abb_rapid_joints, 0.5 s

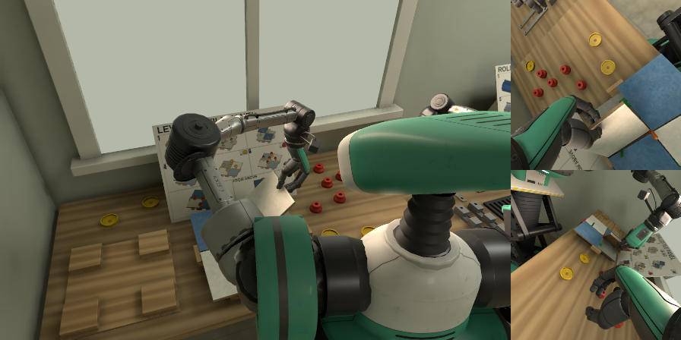R joints 110 50 -106 80 -44 78 99, 513 -203 157, 0 0 -100, -24 97 0, 26, tips 15 26 124, 24 68 125, 6 68 125, -10 40 66, -22 39 60. L joints 119 31 -113 91 107 -81 -21, 486 142 149, -14 63 -77, -21 74 64, 4, tips 15 -45 123, 24 -64 125, 6 -64 125, -10 -43 56, -22 -42 51. Torso joints 252. Base. Camera -300 258 798, 80 -5 -60, -6 -100 0
T_ROB_R: MoveAbsJ [110.3,50.3,-106.4,79.7,-44.0,78.0,98.9], vmax, fine, tool0;
T_ROB_R: g_MoveTo 26.2;
T_ROB_R: Set_thumb [14.8,26.5,124.4];
T_ROB_R: Set_index [23.7,67.5,125.3];
T_ROB_R: Set_middle [6.4,67.8,124.9];
T_ROB_R: Set_ring [-10.1,40.2,65.8];
T_ROB_R: Set_little [-21.7,38.8,59.5];
T_ROB_L: MoveAbsJ [118.9,30.8,-113.3,90.6,106.9,-81.1,-21.0], vmax, fine, tool0;
T_ROB_L: g_MoveTo 3.9;
T_ROB_L: Set_thumb [14.7,-44.9,122.6];
T_ROB_L: Set_index [23.6,-63.9,124.6];
T_ROB_L: Set_middle [6.5,-63.7,124.9];
T_ROB_L: Set_ring [-10.1,-43.4,55.6];
T_ROB_L: Set_little [-22.0,-41.7,50.9];
Set_torso [251.6];
Set_base [0.0,0.0,0.0];

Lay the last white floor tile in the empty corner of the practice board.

T_ROB_R: MoveAbsJ [110.3,50.2,-106.4,79.7,-44.0,78.0,98.9], vmax, fine, tool0;
T_ROB_R: Set_index [23.7,67.7,125.5];
T_ROB_R: Set_middle [6.5,68.3,125.0];
T_ROB_R: Set_ring [-10.2,40.2,65.7];
T_ROB_R: Set_little [-21.5,38.8,59.7];
T_ROB_L: MoveAbsJ [117.3,26.8,-114.4,88.4,105.4,-81.9,-19.9], vmax, fine, tool0;
T_ROB_L: g_MoveTo 0.0;
T_ROB_L: Set_thumb [14.7,-57.3,117.5];
T_ROB_L: Set_index [22.7,-56.8,122.7];
T_ROB_L: Set_middle [5.5,-55.7,121.9];
T_ROB_L: Set_ring [-10.2,-43.7,55.3];
T_ROB_L: Set_little [-21.3,-40.9,50.8];
Set_base [-0.1,0.1,0.0];
